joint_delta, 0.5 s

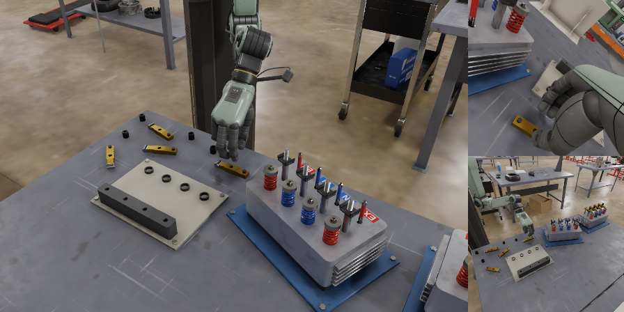R joints 20 -5 116 -20 -77 31, 489 -204 74, 2 -2 -100, 61 -79 3, 32, tips 19 30 149, 31 82 150, 8 82 150, -13 49 80. Torso joints 758. Base. Camera 1273 -535 703, -73 30 -61, 39 92 -1

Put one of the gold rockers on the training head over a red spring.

R542506494502503492501t500501500i500500500m500500500r500500501 B496500531
